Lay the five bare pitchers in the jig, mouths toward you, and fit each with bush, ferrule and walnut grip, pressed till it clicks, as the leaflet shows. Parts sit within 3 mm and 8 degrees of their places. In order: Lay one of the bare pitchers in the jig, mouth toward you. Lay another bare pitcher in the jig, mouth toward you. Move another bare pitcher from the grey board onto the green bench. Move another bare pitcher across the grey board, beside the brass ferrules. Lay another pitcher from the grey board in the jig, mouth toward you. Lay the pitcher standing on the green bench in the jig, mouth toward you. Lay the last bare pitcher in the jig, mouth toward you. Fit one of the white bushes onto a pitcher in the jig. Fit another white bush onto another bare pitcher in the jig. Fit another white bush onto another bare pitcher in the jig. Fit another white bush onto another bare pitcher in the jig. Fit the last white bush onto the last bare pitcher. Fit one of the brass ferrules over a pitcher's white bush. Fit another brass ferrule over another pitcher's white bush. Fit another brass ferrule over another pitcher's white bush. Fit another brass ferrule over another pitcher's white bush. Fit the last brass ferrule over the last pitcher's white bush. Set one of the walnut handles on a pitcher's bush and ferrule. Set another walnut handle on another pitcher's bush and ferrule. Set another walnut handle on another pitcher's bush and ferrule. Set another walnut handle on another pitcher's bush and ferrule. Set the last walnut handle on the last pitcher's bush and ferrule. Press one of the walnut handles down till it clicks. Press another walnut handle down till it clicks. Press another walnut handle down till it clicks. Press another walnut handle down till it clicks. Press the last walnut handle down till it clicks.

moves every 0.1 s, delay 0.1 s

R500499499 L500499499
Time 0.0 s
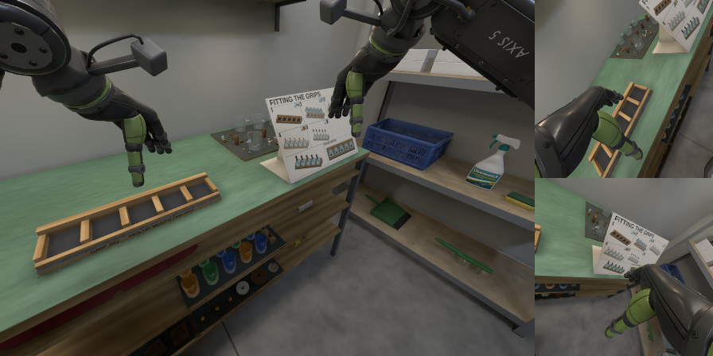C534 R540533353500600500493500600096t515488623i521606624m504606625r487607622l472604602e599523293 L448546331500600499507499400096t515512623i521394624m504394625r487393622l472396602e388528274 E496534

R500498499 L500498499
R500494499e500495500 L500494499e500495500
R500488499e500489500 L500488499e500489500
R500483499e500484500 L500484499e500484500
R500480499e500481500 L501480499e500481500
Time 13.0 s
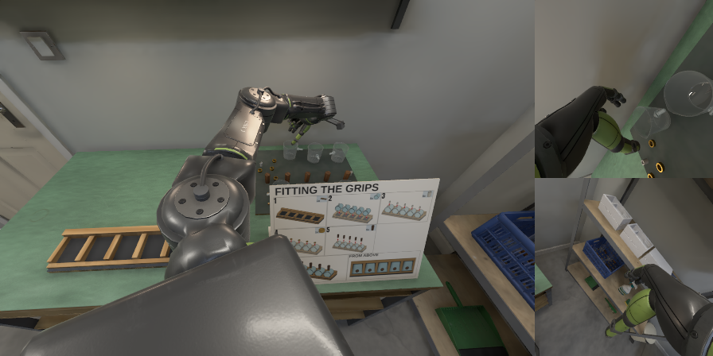C546 R631529237500600499591500542096t515488623i521606624m504606625r487607622l472604602e596518160 L527626432449586501497499400080t515501624i524405625m506406625r490460567l479461560e494559360 E566546

L501505498
hold
hold
hold
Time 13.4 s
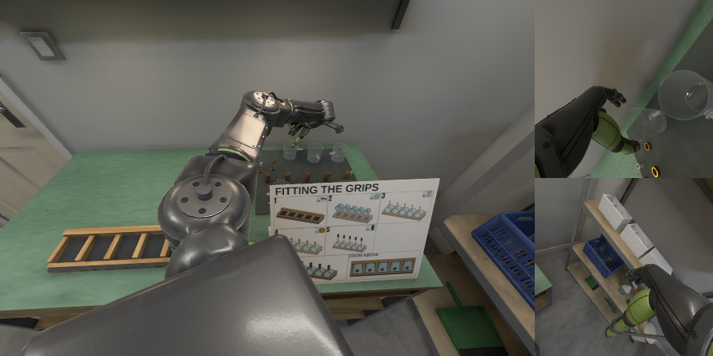C546 R631529237500600500591500542096t515488623i521606624m504606625r487607622l472604602e596518161 L528628432450586501497500400080t515501624i524405625m506406625r490460567l479461560e495560360 E566546

hold
hold
L498497497
hold
L499497498
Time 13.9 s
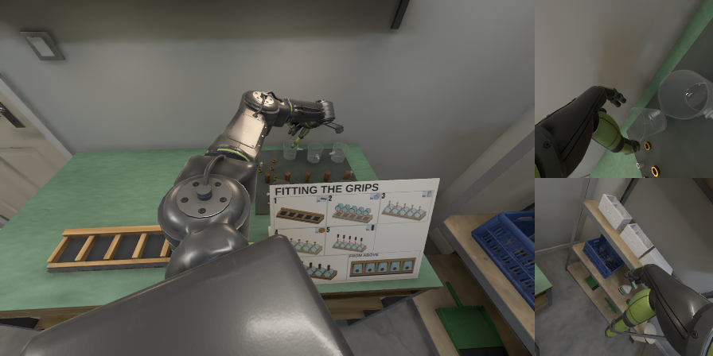C546 R631529237500600500591500542096t515488623i521606624m504606625r487607622l472604602e596518161 L528628432450587501497500400080t515501624i524405625m506406625r490460567l479461560e494560360 E566546

hold
hold
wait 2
Le499506499
Le498513499
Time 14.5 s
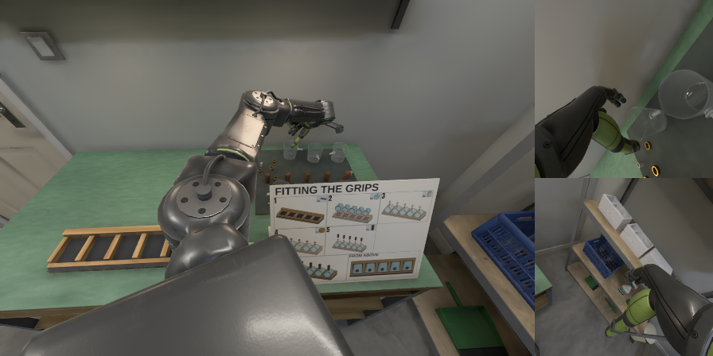C546 R631529237500600500591500542096t515488623i521606624m504606625r487607622l472604602e596518161 L528628432450587501497500400080t515501624i524405625m506406625r490460567l479461560e494561360 E566546

L499500498e498515499
Le500513499
Le499513498
Le500512498
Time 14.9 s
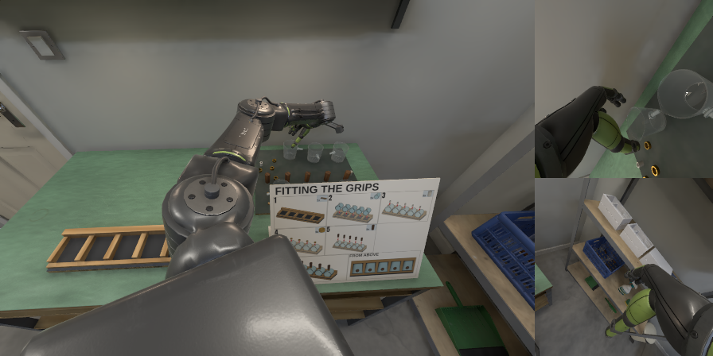C546 R631529237500600499591500542096t515488623i521606624m504606625r487607622l472604602e596518161 L528628432450587501497500400080t515501624i524405625m506406625r490460567l479461560e492566360 E566546

Le501512498
Le500512497
Le502513497
Le502512497
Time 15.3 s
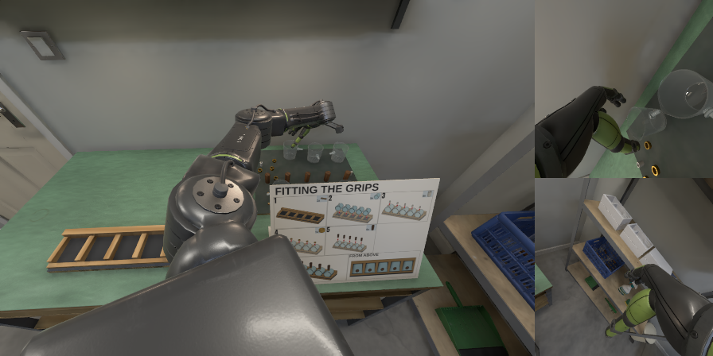C546 R631529237500600500591500542096t515488623i521606624m504606625r487607622l472604602e596518161 L528627432450587501497500400080t515501624i524405625m506406625r490460567l479461560e492572359 E566546

Le502514496
L499499499e503514496
L499499498e504513496
Le505513496
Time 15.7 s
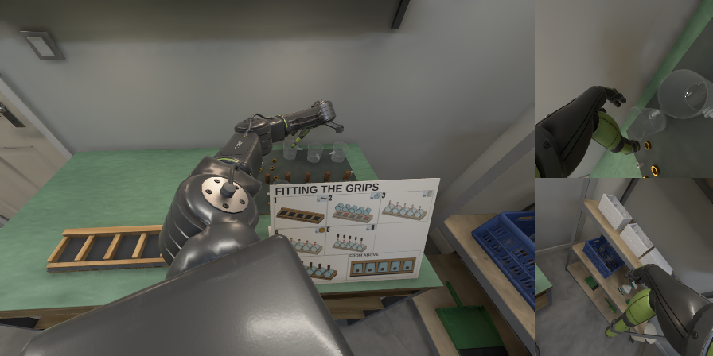C546 R631529237500600500591500542096t515488623i521606624m504606625r487607622l472604602e596518161 L528627432450587501497500400080t515501624i524405625m506406625r490460567l479461560e492577357 E566546

L500499498500500500500e506514495
Le507514494
L499499499
Le504505497
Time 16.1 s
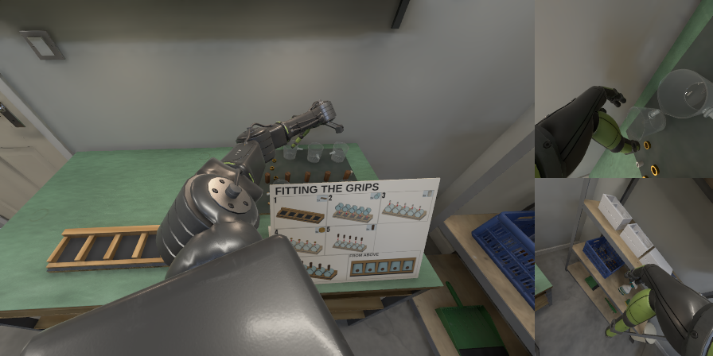C546 R631529237500600499591500542096t515488623i521606624m504606625r487607622l472604602e596518161 L528628432450587501497500400080t515501624i524405625m506406625r490460567l479461560e494582355 E566546

hold
hold
L499498498
hold
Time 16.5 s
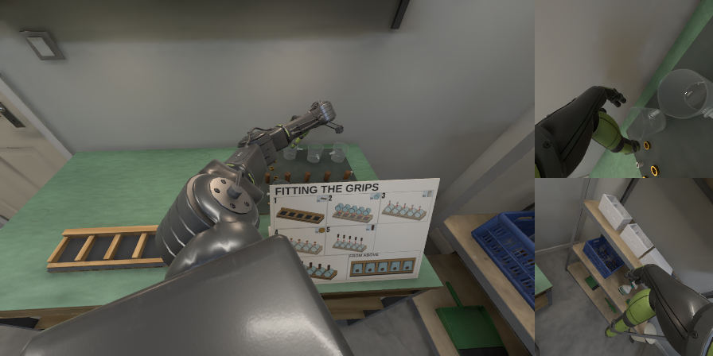C546 R631529237500600500591500542096t515488623i521606624m504606625r487607622l472604602e596518161 L528628432450587501497500400080t515501624i524405625m506406625r490460567l479461560e494583355 E566546

L499501498500502500500
L501505496500505500500
L502511495500506500500
L501517495500505500500
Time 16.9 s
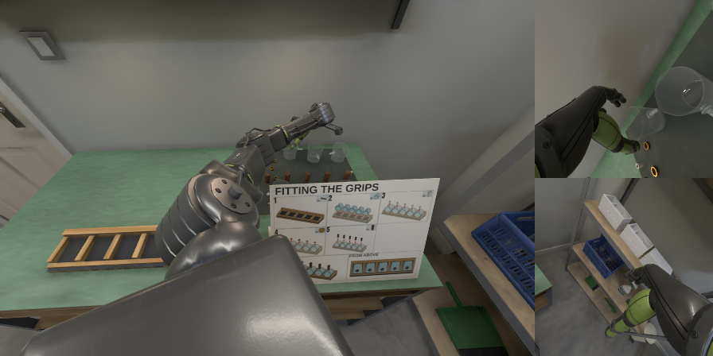C546 R631529237500600500591500542096t515488623i521606624m504606625r487607622l472604602e596518161 L528630431450586504492500400080t515501624i524405625m506406625r490460567l479461560e492585355 E566546

L501518496500504499500
L500515497
L500509498
L500503499
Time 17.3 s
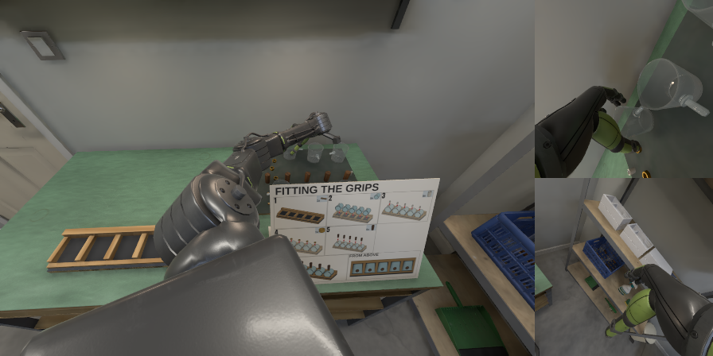C546 R631529237500600500591500542096t515488623i521606624m504606625r487607622l472604602e596518161 L528637430451587506488500401080t515501624i524405625m506406625r490460567l479461560e491587354 E566546

hold
hold
Lt500487500i500513500m500512500
hold
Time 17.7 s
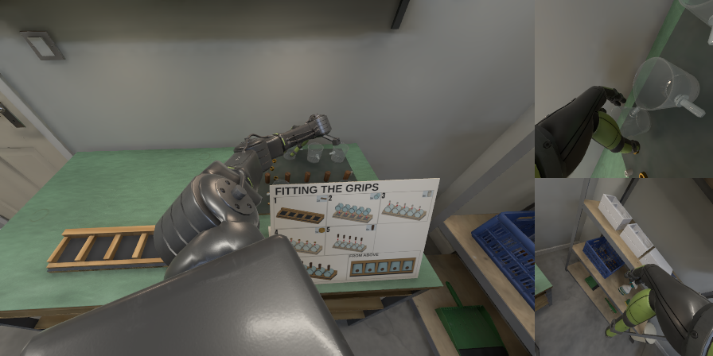C546 R631529237500600500591500542096t515488623i521606624m504606625r487607622l472604602e596518161 L529638430451587506488500401075t515498624i524409625m506408625r490460567l479461560e491587354 E566546

Lt500488500i500512500m500512500
Lt500489500i500511500m500504500
Lt500495500i500502500m500503499r500500499l500500499
Lt501481498i499507499m500509498r500500497l500500498
